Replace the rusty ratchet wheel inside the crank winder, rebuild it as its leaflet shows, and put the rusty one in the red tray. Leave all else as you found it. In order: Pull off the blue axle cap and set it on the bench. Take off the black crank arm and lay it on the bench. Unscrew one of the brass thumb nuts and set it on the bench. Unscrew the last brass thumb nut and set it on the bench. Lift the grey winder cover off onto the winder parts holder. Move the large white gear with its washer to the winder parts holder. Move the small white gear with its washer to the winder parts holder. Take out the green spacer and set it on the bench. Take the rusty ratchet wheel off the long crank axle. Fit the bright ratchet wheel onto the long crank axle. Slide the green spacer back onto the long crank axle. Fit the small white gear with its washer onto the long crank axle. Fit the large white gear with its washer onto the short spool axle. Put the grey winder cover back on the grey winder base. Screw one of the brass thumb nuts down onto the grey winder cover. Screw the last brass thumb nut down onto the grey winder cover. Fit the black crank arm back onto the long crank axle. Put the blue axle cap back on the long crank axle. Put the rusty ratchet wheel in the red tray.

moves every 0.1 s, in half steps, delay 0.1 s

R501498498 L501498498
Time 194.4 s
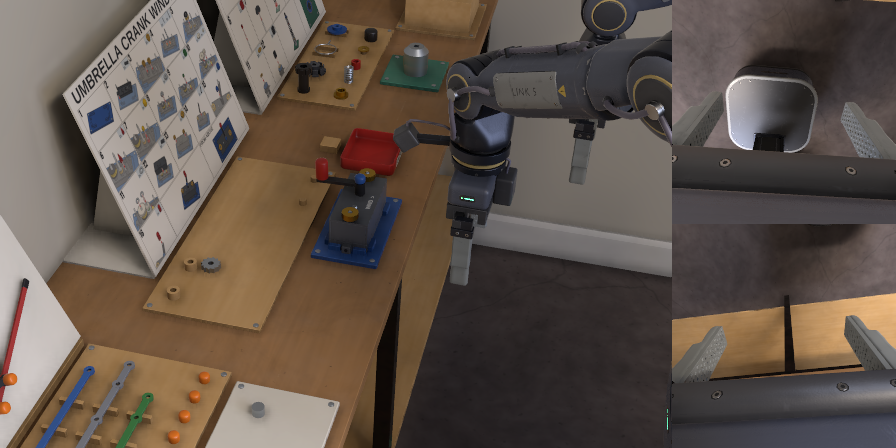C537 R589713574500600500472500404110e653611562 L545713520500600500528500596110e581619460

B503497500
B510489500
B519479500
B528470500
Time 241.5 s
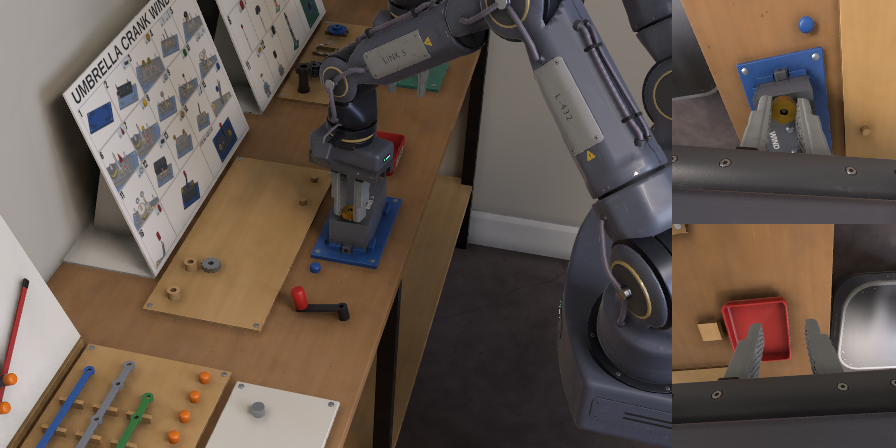C537 R532730649500600500597500475038e594628630 L509740576500600500409500542021e558634536

L503498499500382500500
L501498498500384500500
L501498498500382500500
L501500498500390500500
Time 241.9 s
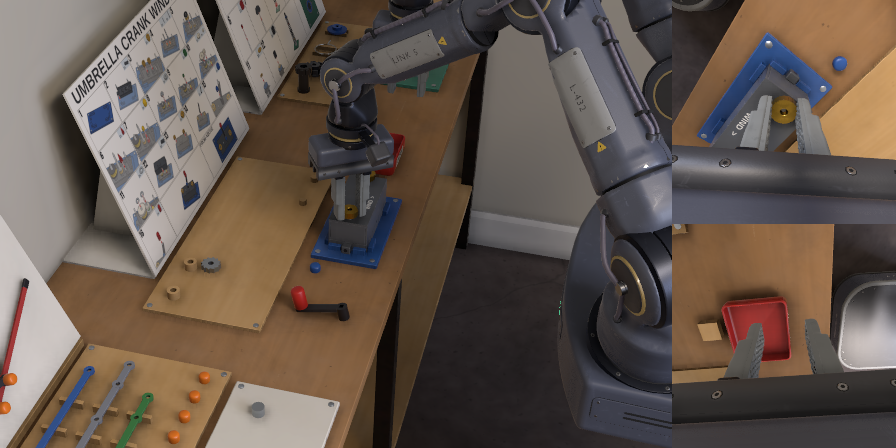C537 R532730649500600500597500475038e594628630 L509740576501600500410501457021e564637542

L501498498499434502500
L501498498499478502500
L501498498500496500500
hold
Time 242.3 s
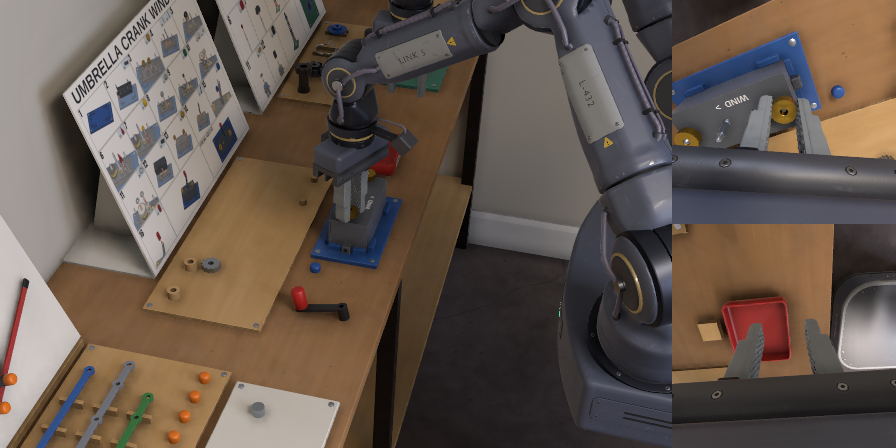C537 R532730649500600500597500475038e594628630 L509740576500600500435500424021e568639546

hold
L501494498
L501490498
hold
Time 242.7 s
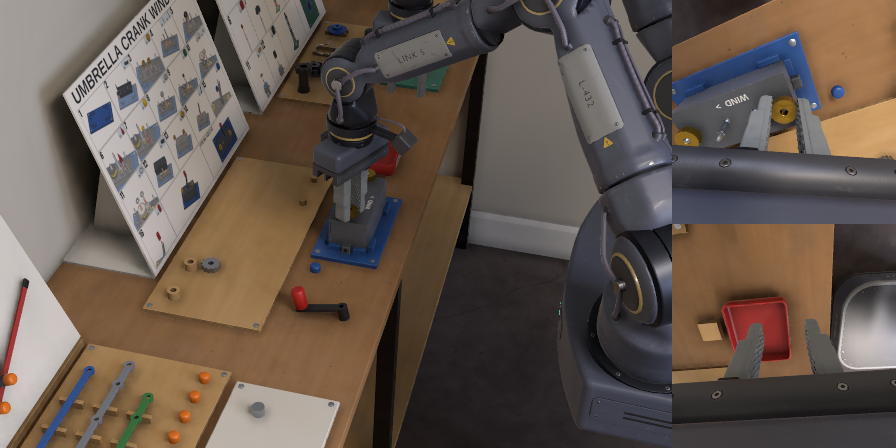C537 R532730649500600500597500475038e594628630 L509739576500600500435500424021e568639546

hold
hold
L502486496
L500474496500502500500
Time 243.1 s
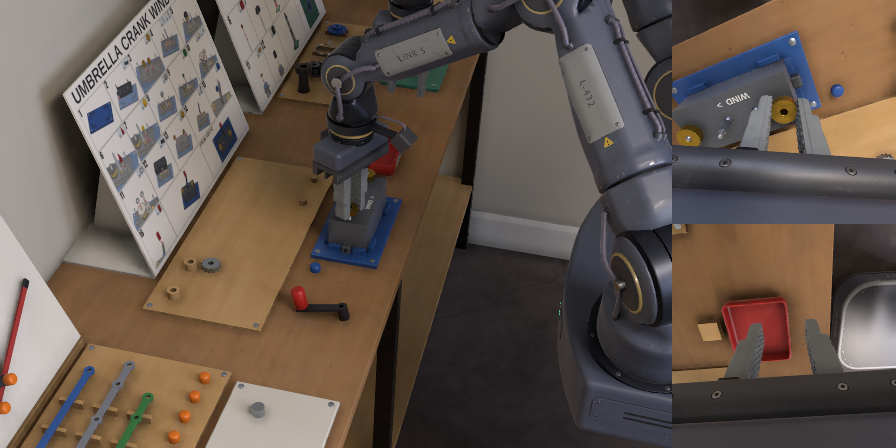C537 R532730649500600500597500475038e594628630 L509739576500600500435500424021e568638546

L501460494500514500500
L500454491500530500500
L497470483500554500500
L495496475500578500500
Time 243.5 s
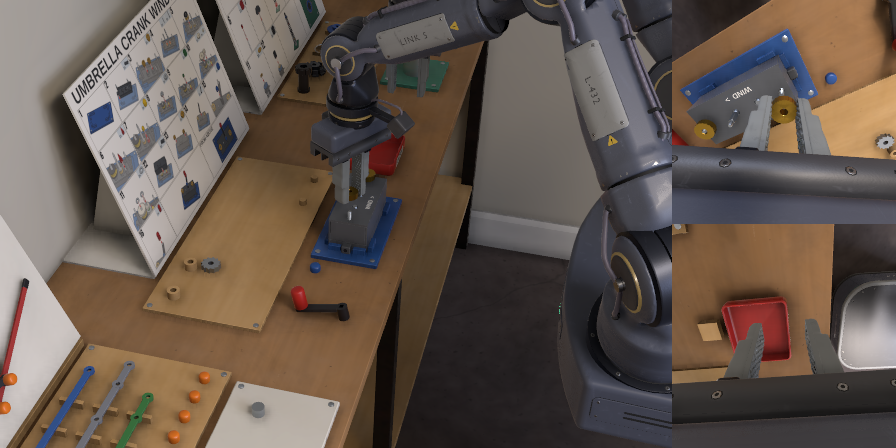C537 R532730649500600500597500475038e594628630 L509730575500600500423500436021e569634543

L496520473500592500500
L494530472500600500500
L495536470500604500500
L495534470503602499500
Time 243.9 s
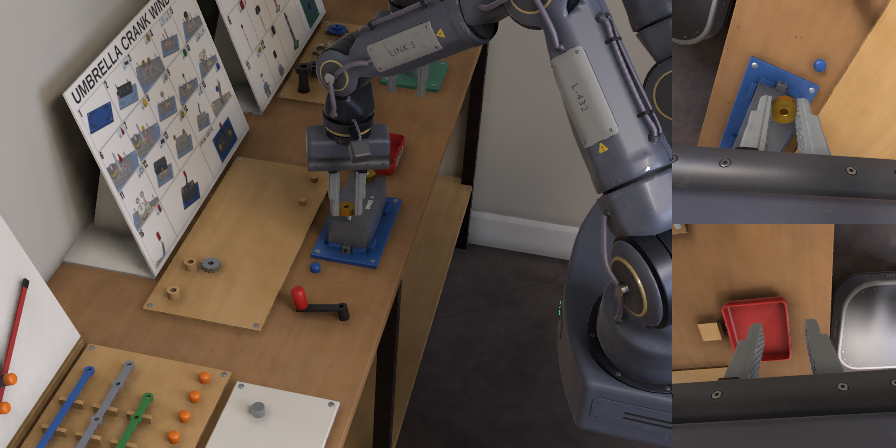C537 R532730649500600500597500475038e594628630 L507735569500600499400500501021e563631536

L497534471503602499500
L495534470500604500500
L495536470500604500500
L495536470500604500500
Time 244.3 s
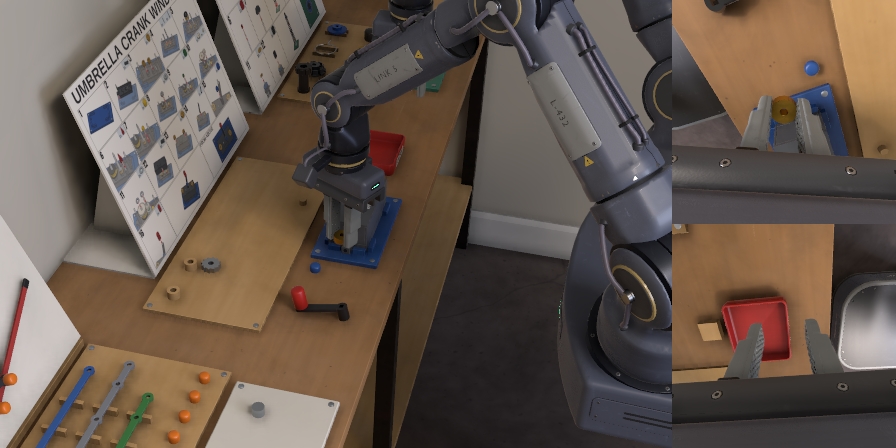C537 R532730649500600500597500475038e594628630 L506743563500600500430500572021e554632529

L494536472500604500500
L494534472500600500500
L495530475500586500500
L497522480500566500500
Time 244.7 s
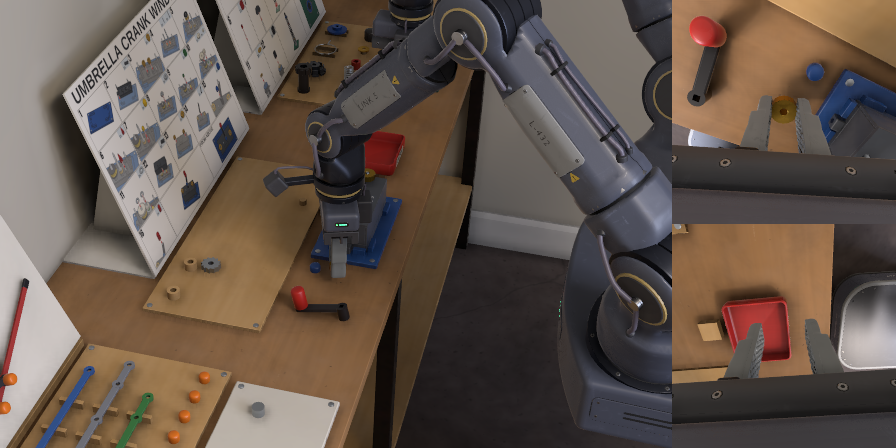C537 R532730649500600500597500475038e595628630 L504751557500600500499500600021e544634522

L500518487500542500500
L501514494500518500500
L502508496
L501502498
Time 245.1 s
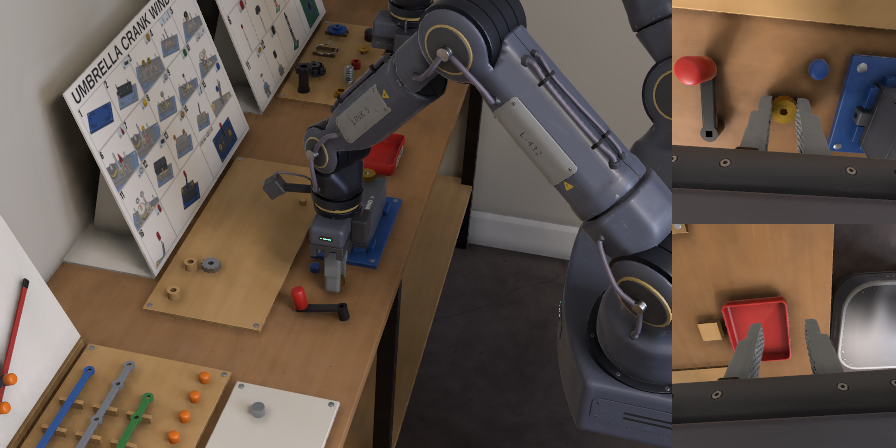C537 R532730649500600500597500475038e595628630 L504755555500600499525501597021e540637519

hold
hold
L501498498500500500512
hold
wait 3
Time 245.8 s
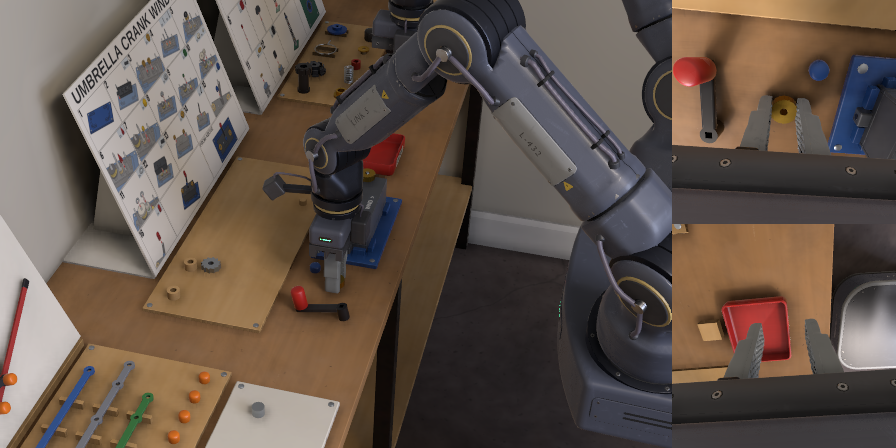C537 R532730649500600500597500475038e594628630 L504755555500600499525501597025e540637519

hold
L501494498
L501484498
L501464498502502501500
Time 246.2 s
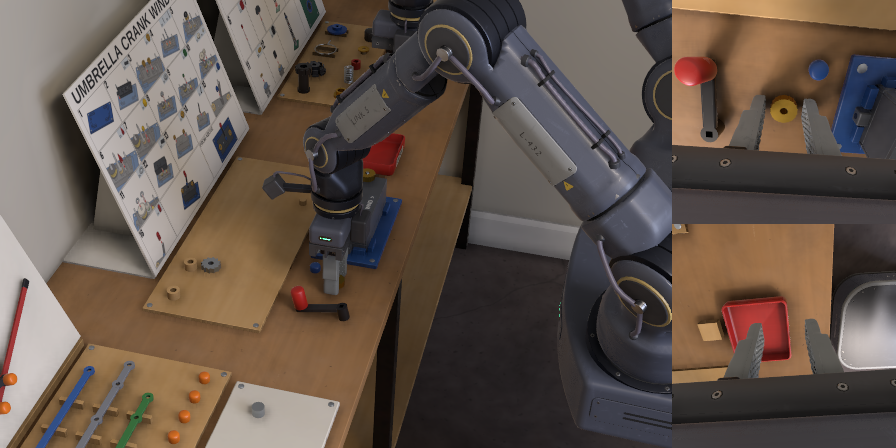C537 R532730649500600500597500475038e594628630 L504755555500600499525501597033e540637519

L503438499
L503428504500516500500
L505432512500536500500
L506446523500560500500
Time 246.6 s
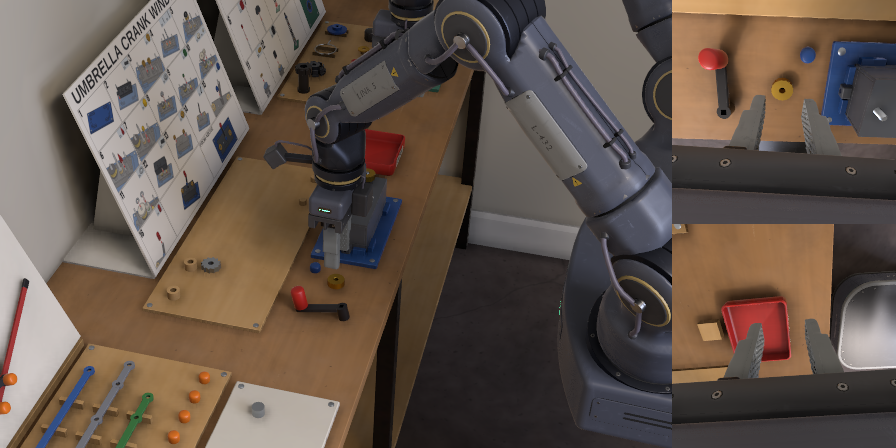C537 R532730649500600500597500475038e595628630 L504742556500600500533500594033e544631515

L509468531500584500500
L510484537500598500500
L512492538500602500500
L510494537500600500500
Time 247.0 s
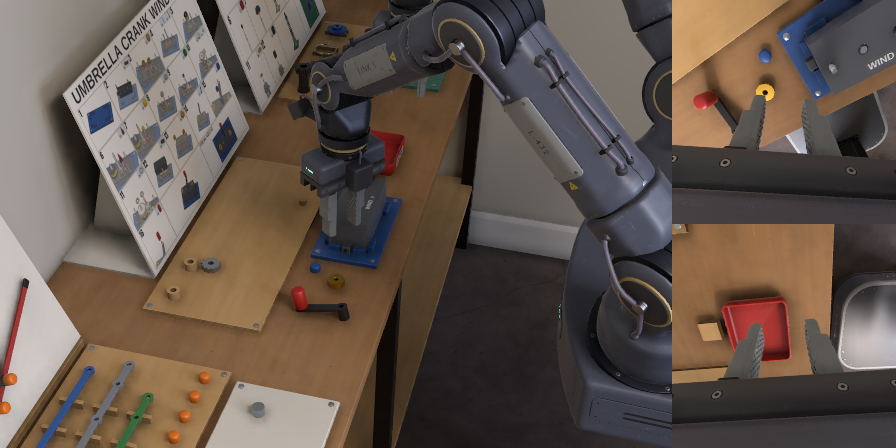C537 R532730649500600500597500475038e594628630 L506736564500600500583500555033e543630511

L510494537500600500500
L511494539500602500500
L512494538500602500500
L510494537500602500500
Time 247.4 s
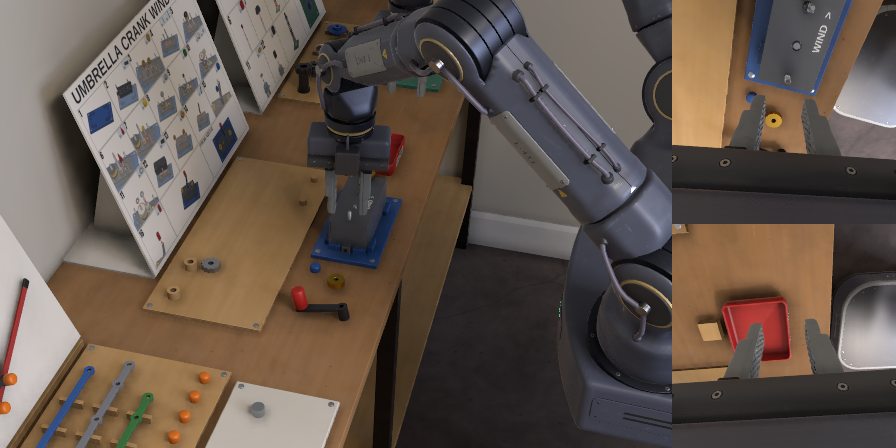C537 R532730649500600500597500475038e594628630 L508735572500600500598500482033e539634512

L510494537500600500500
L512494538500602500500
L512494538500602500500
L510494537500600500500
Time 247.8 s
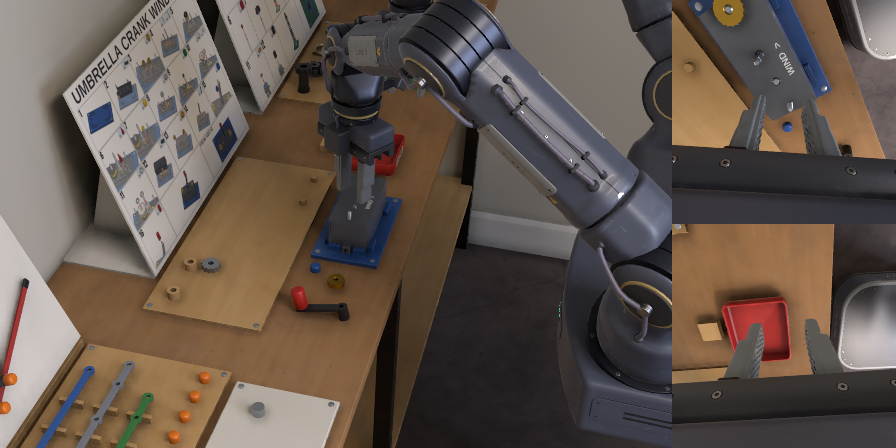C537 R532730649500600500597500475038e595628630 L511733581500600499559499419033e535640514

L510494537503602499500
L512494538503600499500
L512494538500600500500
L512494538500600500500
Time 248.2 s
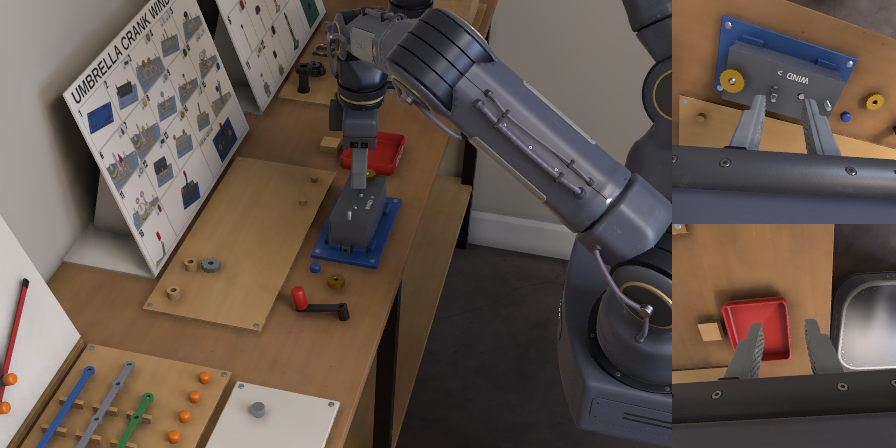C537 R532730649500600500597500475038e595628630 L512732590500600500486500401033e532646518

L510494537502602501500
L509494536502598501500
L509494534500592500500
L509494527500574500500
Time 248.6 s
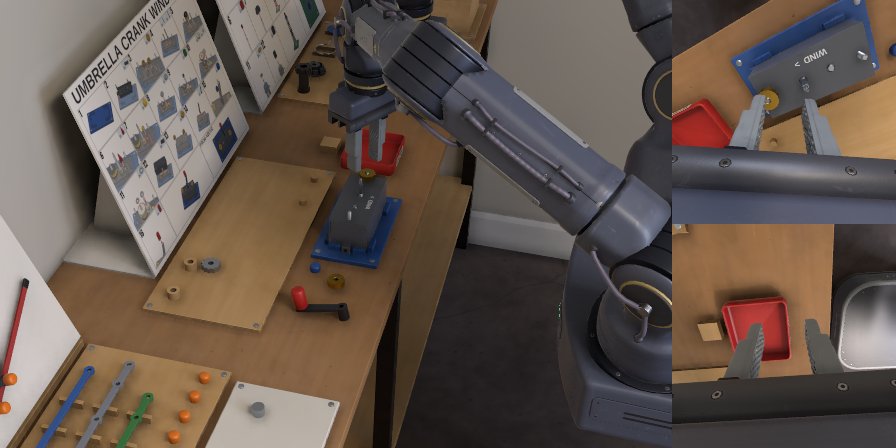C537 R532730649500600500597500475038e595628630 L514731598500600500422500437033e531652523

L505496516502548501500
L505496507502528501500
L504498502
hold
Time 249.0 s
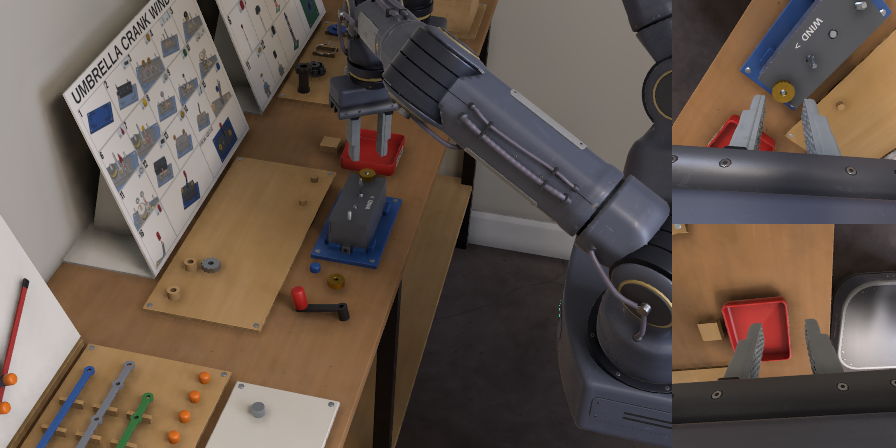C537 R532730649500600500597500475038e595628630 L516731602500600500406500466033e531655526

hold
hold
L500508496e493512501
L500522496
L502536496
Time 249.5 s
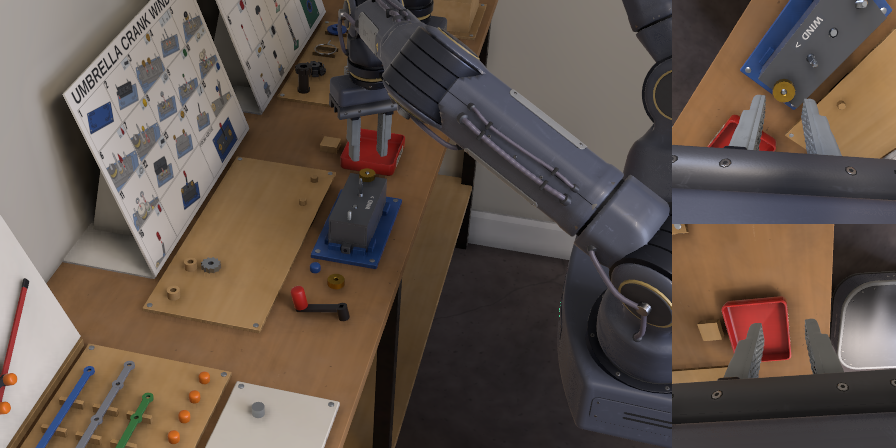C537 R532730649500600500597500475038e594628630 L515732602500600500406500465033e531656526

L502542496
L501534498
L501520498500500500483
hold
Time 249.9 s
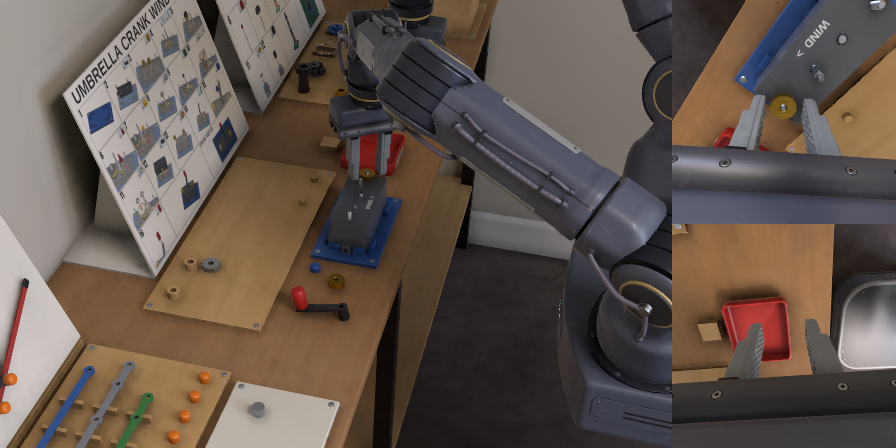C537 R532730649500600500597500475038e595628630 L515740602500600500406500465033e530660527

hold
hold
hold
hold
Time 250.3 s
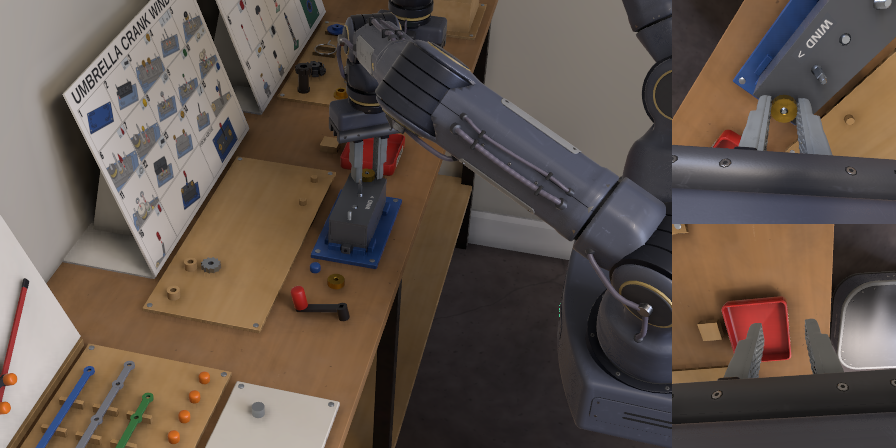C537 R532730649500600500597500475038e594628630 L515741602500600500406500465023e530660527

L501498498500492500500
L501498498500450500491
L502498496500406500500
L502498496500388500500
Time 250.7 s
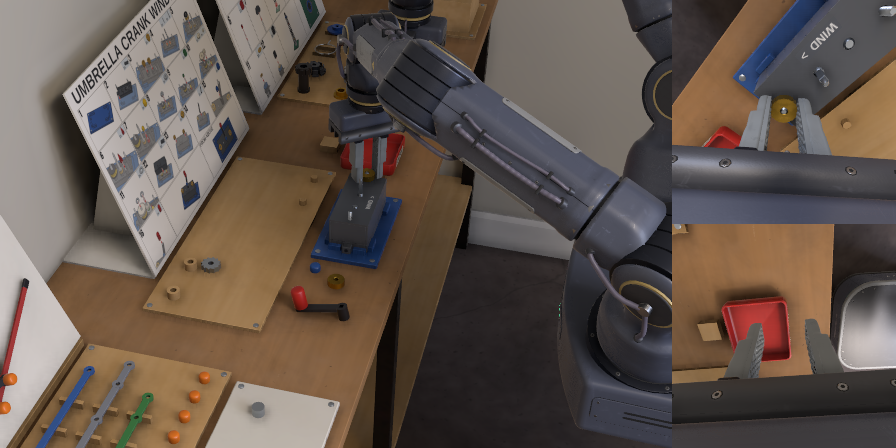C537 R532730649500600500597500475038e594628630 L515741602500600500413500451022e530660528

L501498498500384500500
L501498498500382500500
L501498498500382500500
L502498496500382500500e512490508
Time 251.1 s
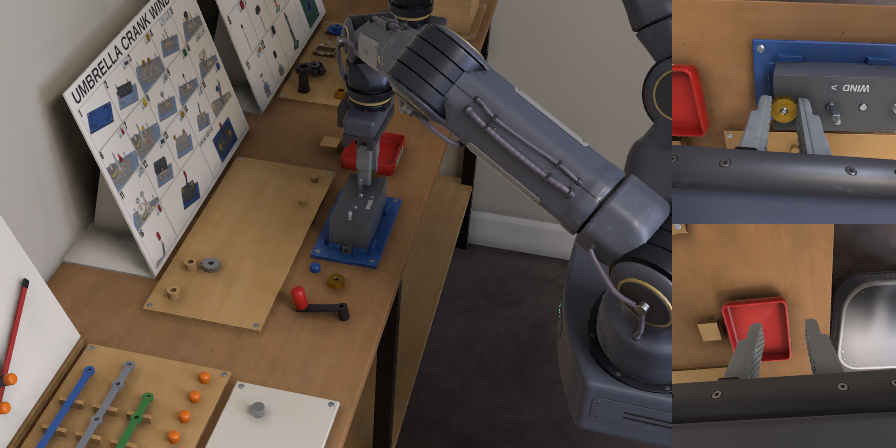C537 R532730649500600500597500475038e594628630 L516741602500600500481500402022e533656530

L502498496499382502500
L500498496499384502500
L500498496500384500500
L500498496500384500500
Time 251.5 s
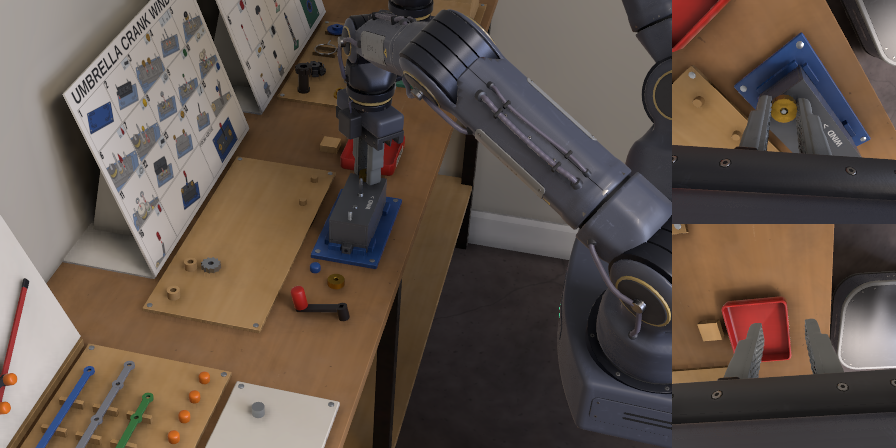C537 R532730649500600500597500475038e595628630 L516741602500600500564500423022e537653532

L500498496500382500500
L502498496498382499500
L502498496498384499500
L499498497500382500500
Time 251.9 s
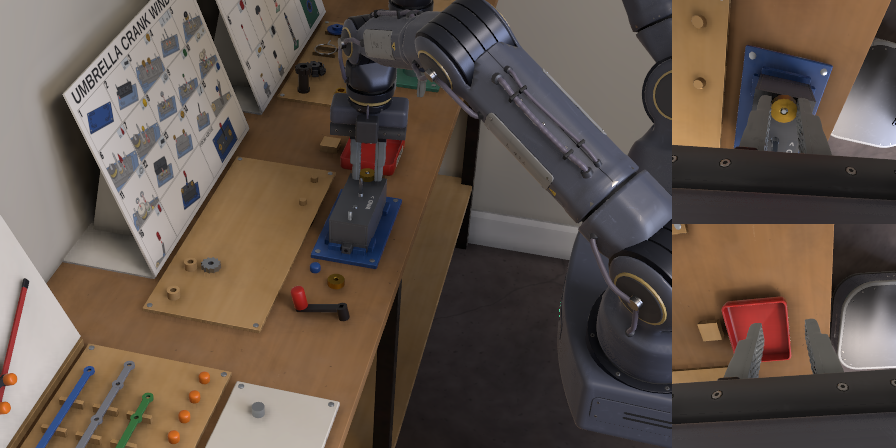C537 R532730649500600500597500475038e595628630 L516741602500600500600500500022e541649534

L499498497500382500500
L502500496500382500500
L502500496500380500500
L502498496498384499500
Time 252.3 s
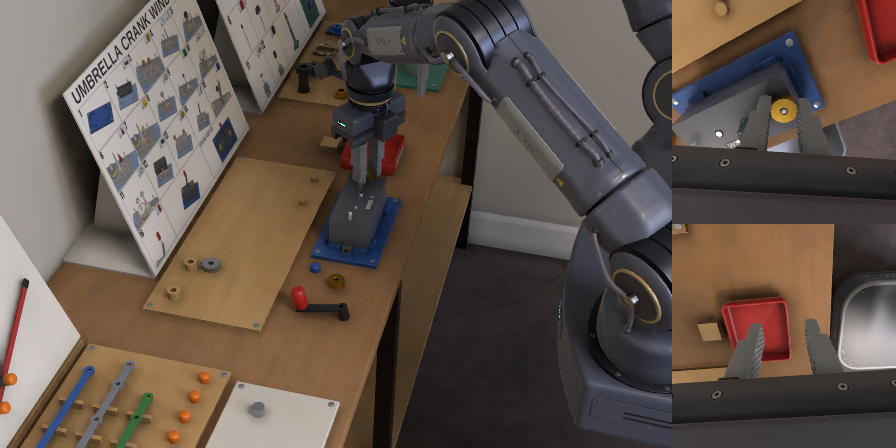C537 R532730649500600500597500475038e595628630 L515741602500600500563500578022e546647538

L502498496498384499500
L502498496500384500500
L502498496499382502500
L501500498499382502500
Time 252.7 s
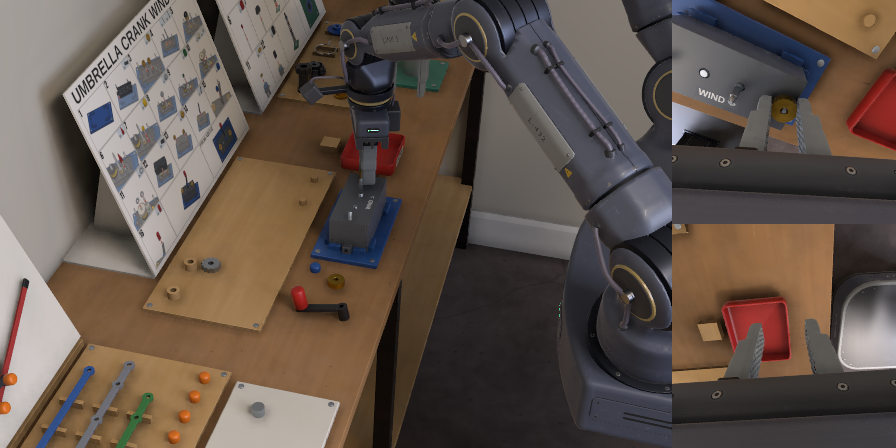C537 R532730649500600500597500475038e594628630 L515741602501600500480500598022e552646542

L501500498500382500500
L501498498500384500500e517504515
L501500498500384500500
L501500498500380500500
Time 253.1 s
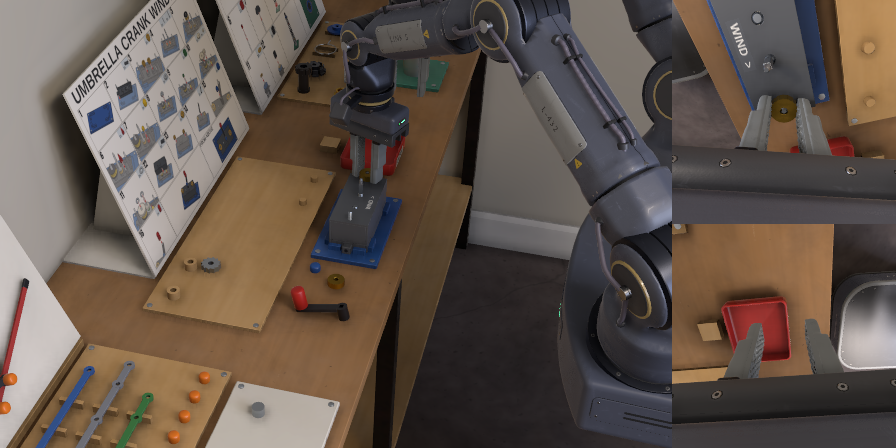C537 R532730649500600500597500475038e594628630 L516741602500600500412500547022e557646545

L502498496500388500500
L502498496500412500500
L502500496500438500500
L501500498500448500500
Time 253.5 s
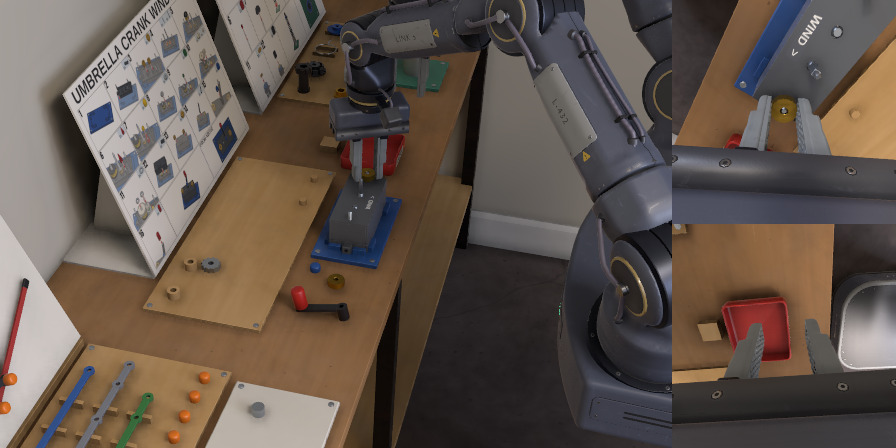C537 R532730649500600500597500475038e594628630 L515741602500600500405500470022e562646549

L502500496500450500500e519510516
L502500496500458500500e537518528
L501500498500478500500
hold
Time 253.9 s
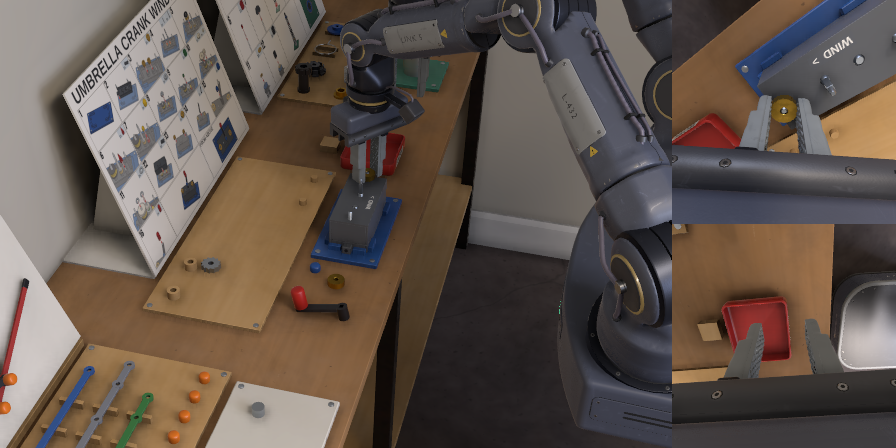C537 R532730649500600500597500475038e594628630 L516741602500600500422501437022e567648552

L499500497499500502500
hold
hold
L502500496500500500510
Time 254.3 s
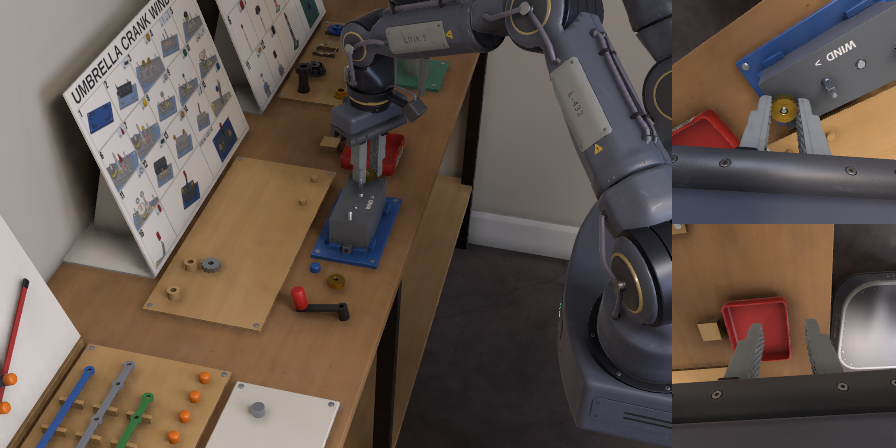C537 R532730649500600500597500475038e594628630 L516741602500600500424500435021e568649553

hold
hold
hold
L501498498
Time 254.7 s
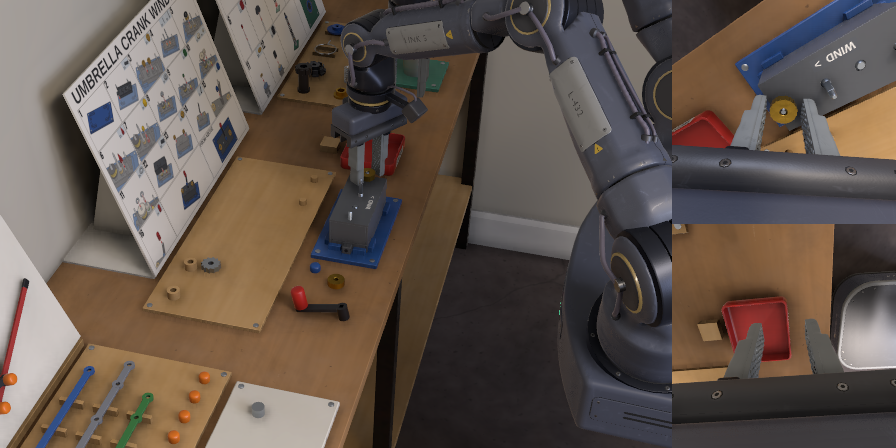C537 R532730649500600500597500475038e594628630 L516741601500600500424500435031e568649553

hold
L501496498500518500500
L501498498500564500500
L501498498500602500500
L501498498500614500500
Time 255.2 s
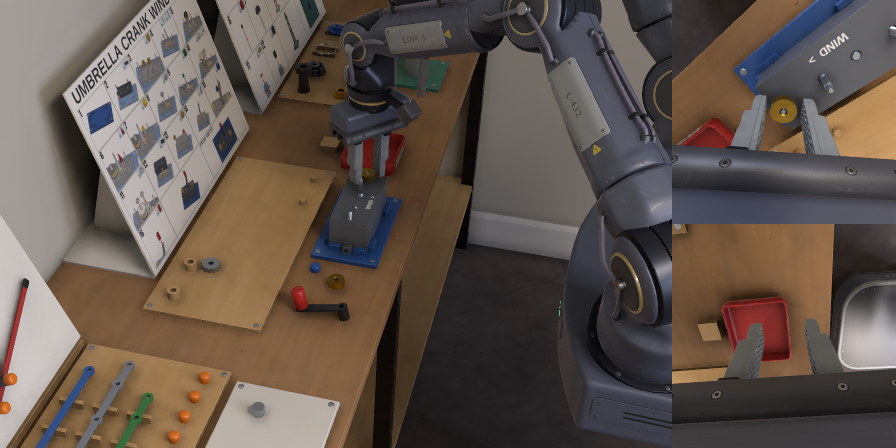C537 R532730649500600500597500475038e594628630 L516741602500600500412500453031e567648552

L501498498500618500500
L501498498501618498500
L501498498501616498500
L501496498502614501500
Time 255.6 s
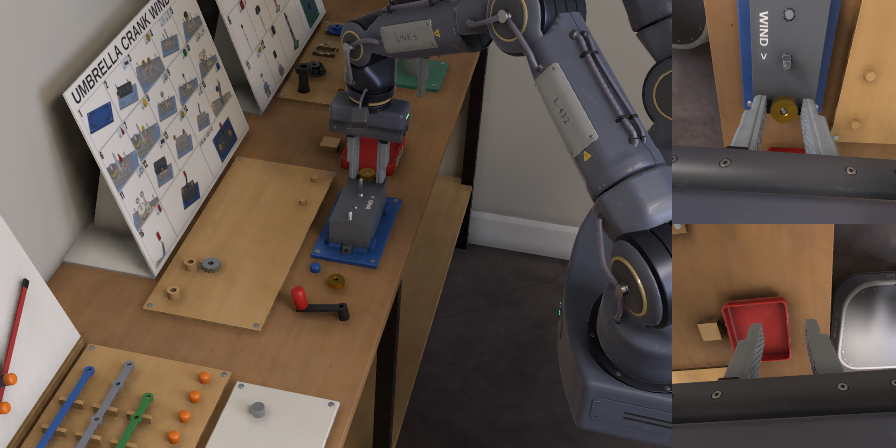C537 R532730649500600500597500475038e594628630 L516741602500600499408500538031e561646549

L501498498502616501500
L502500496500616500500
L501498498500620500500
L501498498500618500500
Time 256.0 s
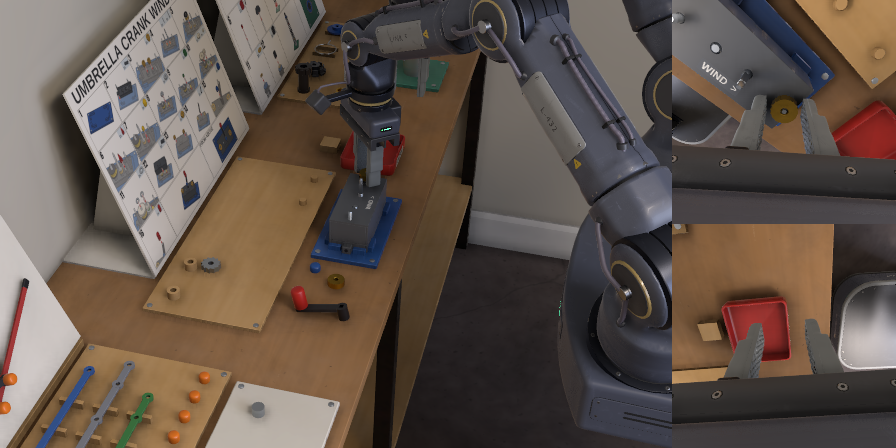C537 R532730649500600500597500475038e594628630 L515741602500600500470500595031e556645544

L501498498500616500500
L502498496500618500500
L502498496500616500500
L502500496500618500500
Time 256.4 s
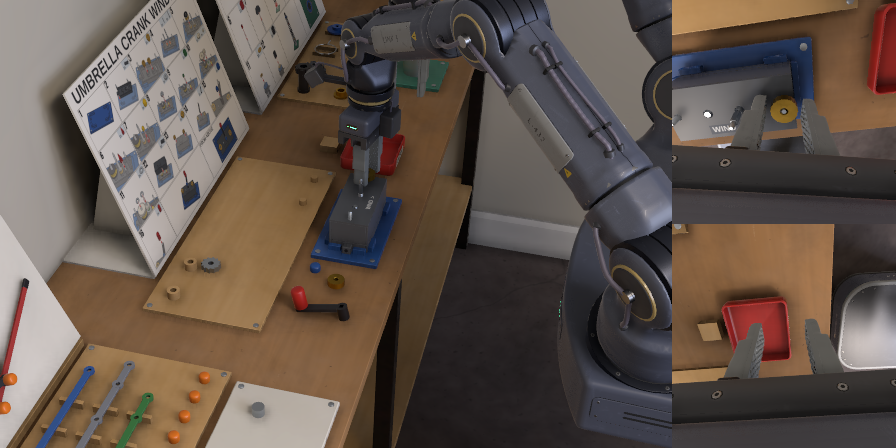C537 R532730649500600500597500475038e594628630 L515740602500600500555500584031e550646540

L501498498500618500500
L501498498500618500500
L501498498500616500500
L501500498500616500500
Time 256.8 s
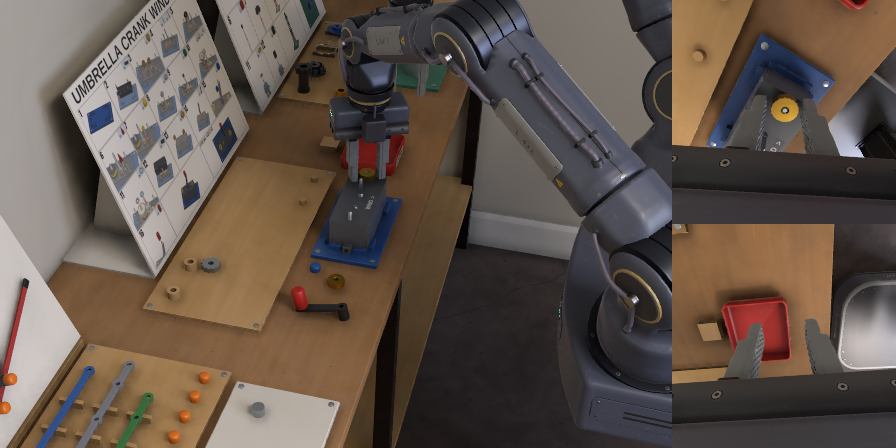C537 R532730649500600500597500475038e594628630 L515740602500600500600500510031e544648537

L501500498500616500500
L502498496500618500500
L504498497500616500500
L501498498500618500500
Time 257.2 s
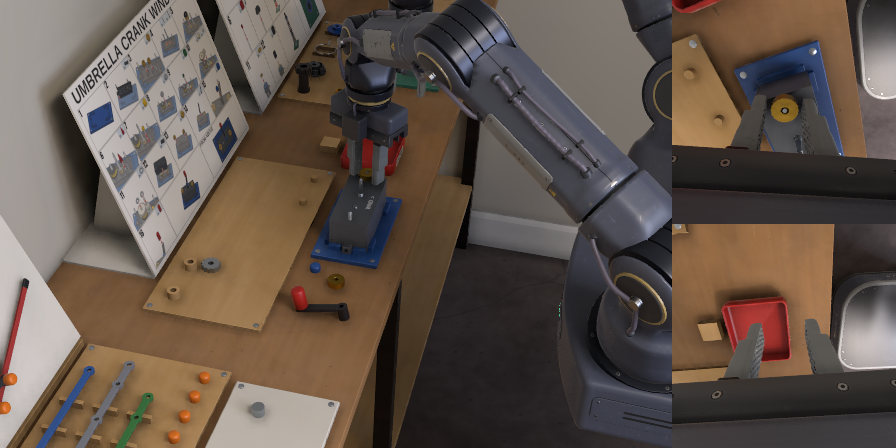C537 R532730649500600500597500475038e594628630 L515741602500600500572500430031e540650534

L501498498502616501500
L501498498502618501500
L502498496500620500500
L501500498500618500500
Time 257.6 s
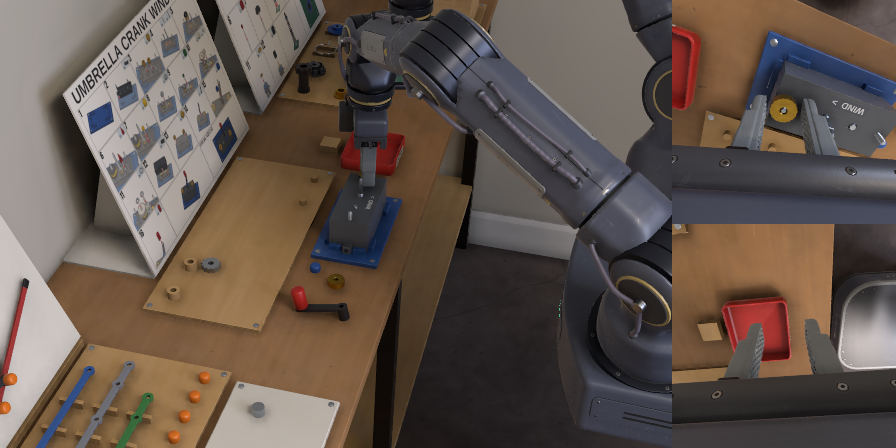C537 R532730649500600500597500475038e594628630 L515740602500600500491500400031e536653531

L501500498500618500500
L501498498500616500500
L501498498500596500500
L501498498500556500500
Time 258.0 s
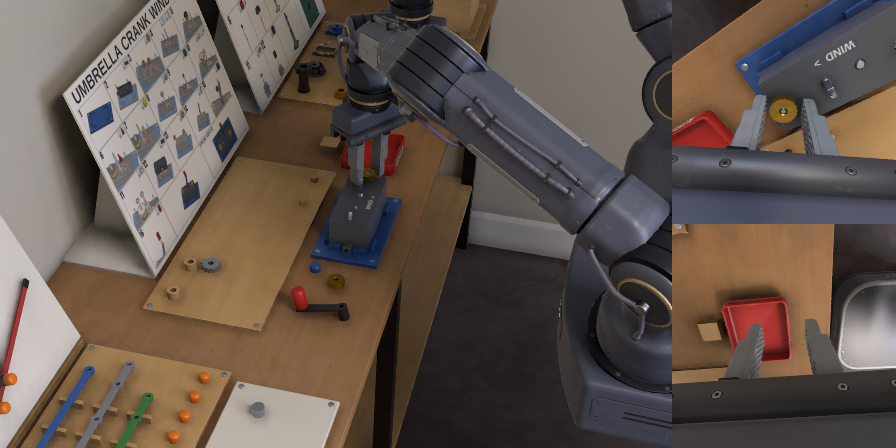C537 R532730649500600500597500475038e594628630 L515741602500600500417500444031e532657529

hold
hold
L502500496500498500484
hold
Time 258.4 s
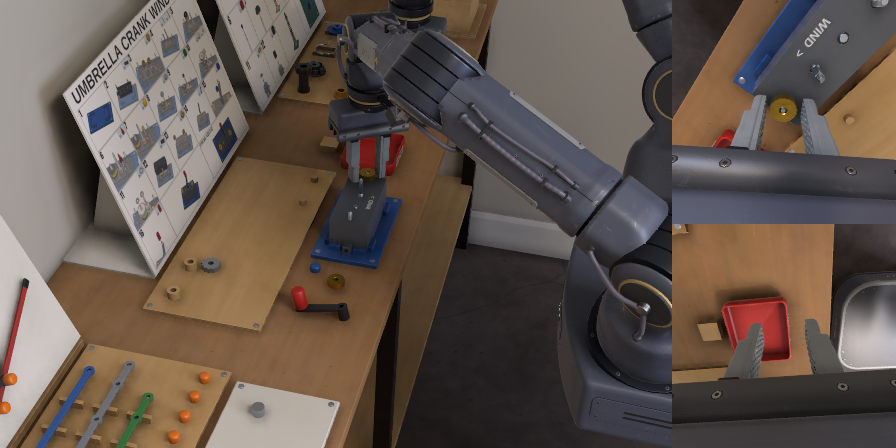C537 R532730649500600500597500475038e594628630 L515740602500600500406500466031e532658529

hold
hold
hold
L501498498
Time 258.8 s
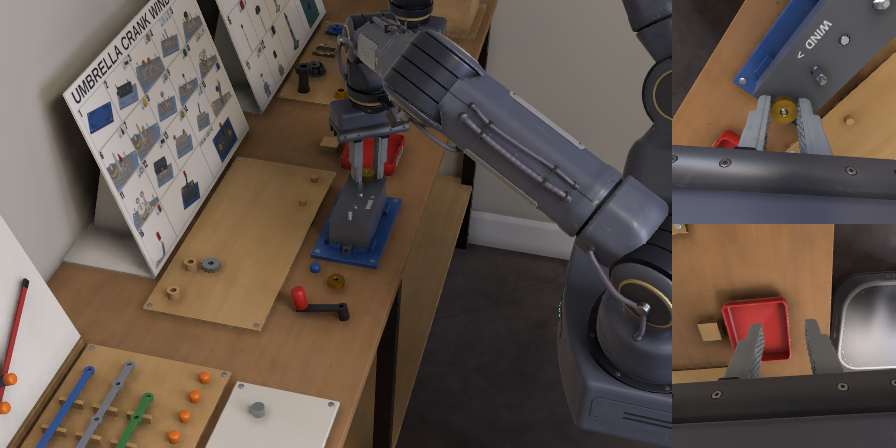C537 R532730649500600500597500475038e594628630 L516741602500600499406500465023e532658529

L501498498500498500500
L501498498502462501500
L501498498502414501490
L501498498500386500500
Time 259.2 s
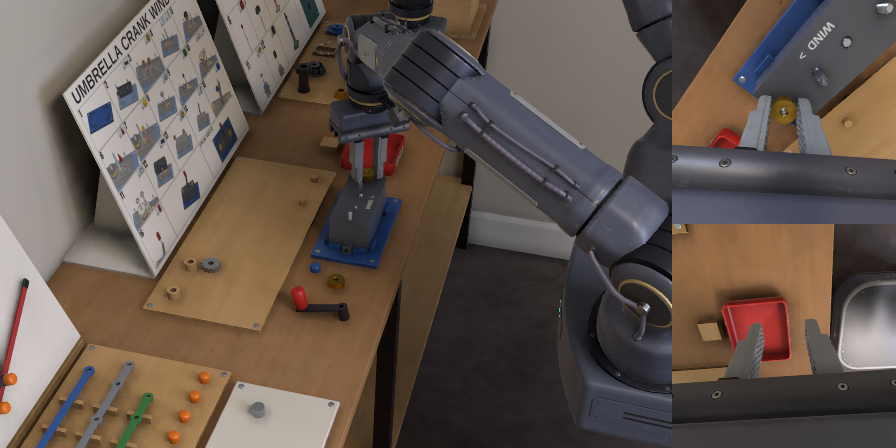C537 R532730649500600500597500475038e594628630 L516741602500600500411500455023e532657529

L501498498500382500500
L501498498500382500500
L501498498500384500500
L499498497500382500500
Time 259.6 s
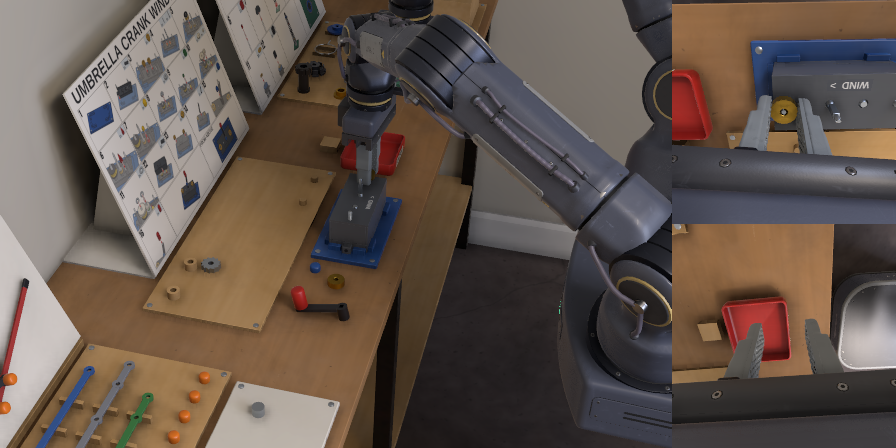C537 R532730649500600500597500475038e594628630 L516741602500600500476500403023e535654531

L500498496499382502500
L500498496499380502500
L500498496500382500500
L500498496500384500500
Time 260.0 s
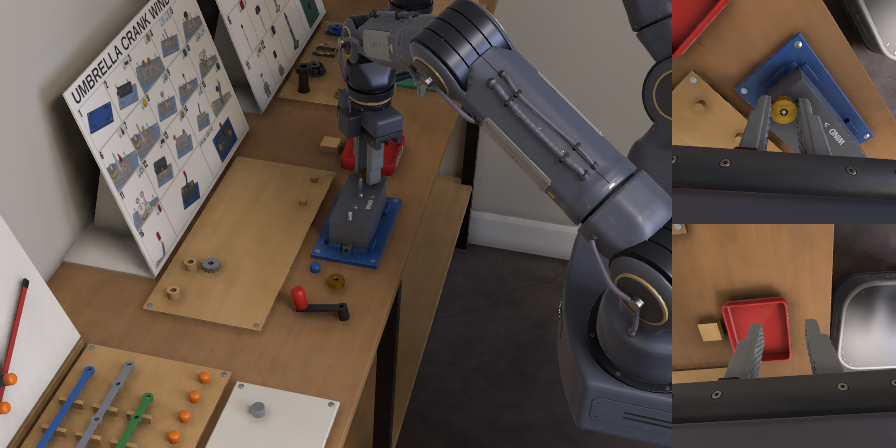C537 R532730649500600500597500475038e594628630 L516741602500600500561500421023e540650534

L500498496499380502500
L500498496497382501500
L501498494498384499500
L503498495500382500500
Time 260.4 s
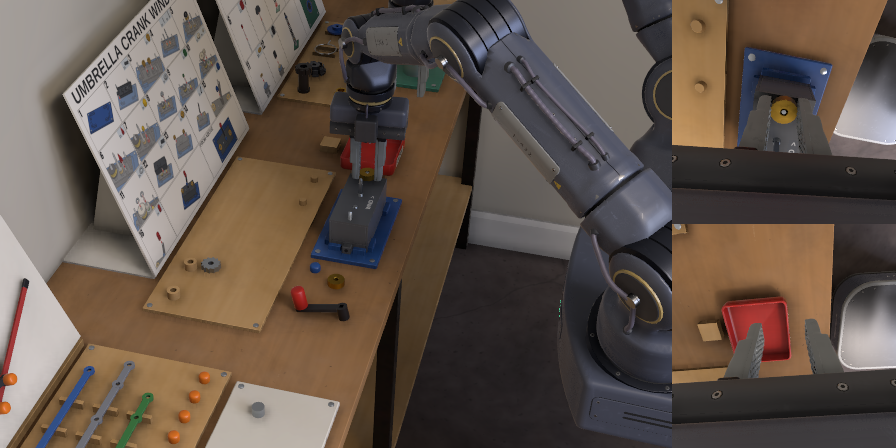C537 R532730649500600500597500475038e594628630 L515741602500600500600500496023e544648537

L502498496500382500500
L502498496498382499500
L502498496498382499500
L502498496500382500500
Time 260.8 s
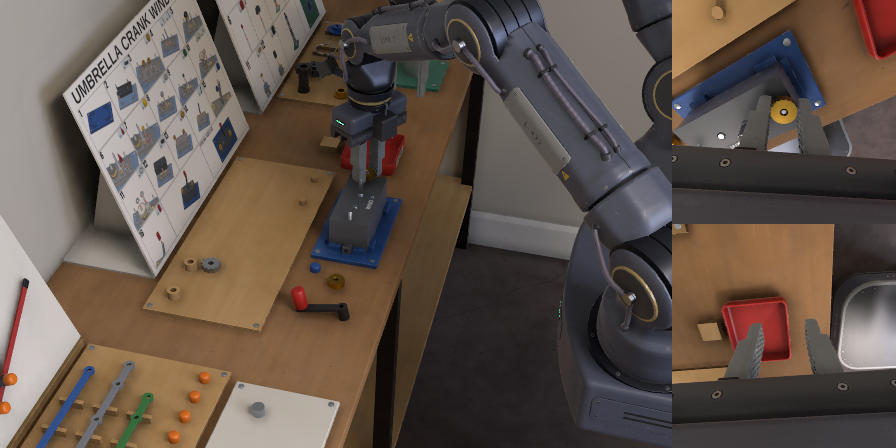C537 R532730649500600500597500475038e594628630 L515740602500600500567500574023e550646540

L502498496500384500500
L502498496500382500500
L502498496500382500500
L502498496500382500500
